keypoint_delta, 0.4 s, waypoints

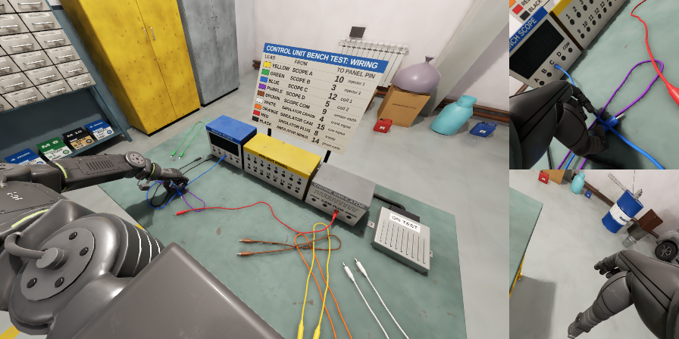R 587 418 -89, -2 100 5, 90 0 43, 81, tips 13 -10 103, 18 89 104, 3 90 105, -11 90 102, -24 88 86. L -310 582 452, 4 100 -5, -82 0 -58, 12, tips 14 -22 91, 14 -57 92, 6 -37 63, -8 -34 56, -18 -33 50. Base. Head 35 46. Camera 605, 0 72 69, 100 0 0

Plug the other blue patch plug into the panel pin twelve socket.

R500500500500500500500500500t500500500i500500500r500500500 L497523491499500500500500499t500500500i500500500m500500500r500500500l500500499 B500500500 E499500
